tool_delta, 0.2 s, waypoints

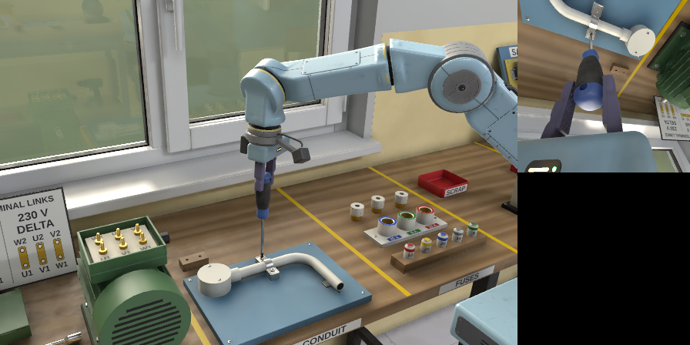R 8 430 872, -6 100 -6, -48 -8 -87, 32. Base. Camera 651, 0 42 91, 100 -1 0

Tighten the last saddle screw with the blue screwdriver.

R493499502501497554468 B500500500
